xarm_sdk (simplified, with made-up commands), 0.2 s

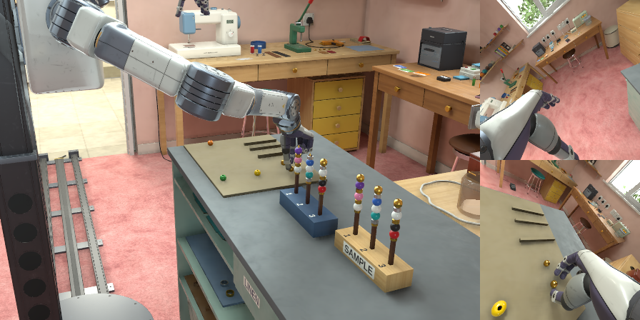R 603 -219 35, 1 0 -100, 76 65 1, 26, tips 14 26 125, 24 67 125, 7 68 125, -10 40 66, -22 39 60. L 500 375 385, 0 0 -100, -96 -29 0, 96, tips 15 12 123, 21 -106 124, 4 -106 125, -13 -107 122, -28 -104 102. Base. Camera -22 -1452 591, 33 87 -37, 93 -36 0
right.set_servo_cartesian([602.8, -219.3, 35.1, 179.7, 0.1, 130.5])
right.set_gripper_position(231)
right.move_thumb(14.4, 26.3, 124.5)
right.move_index(23.9, 67.2, 125.2)
right.move_middle(6.6, 67.6, 124.9)
right.move_ring(-10.0, 40.4, 66.0)
right.move_little(-21.7, 38.7, 59.9)
left.set_servo_cartesian([500.1, 374.8, 384.9, 179.9, -0.1, -73.3])
left.set_gripper_position(850)
left.move_thumb(15.0, 12.0, 123.1)
left.move_index(21.1, -105.7, 124.2)
left.move_middle(4.0, -106.2, 125.3)
left.move_ring(-12.6, -106.9, 121.5)
left.move_little(-28.2, -104.4, 102.2)
base.move(0.0, 0.0, 0.0)

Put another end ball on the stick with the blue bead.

right.set_servo_cartesian([602.7, -219.4, 24.6, 179.6, 0.1, 130.5])
right.set_gripper_position(229)
right.move_thumb(14.5, 26.2, 124.5)
right.move_index(23.8, 67.8, 125.9)
right.move_middle(6.6, 67.7, 124.9)
right.move_ring(-10.0, 40.5, 66.1)
right.move_little(-21.4, 38.6, 60.0)
base.move(0.0, 0.1, 0.0)
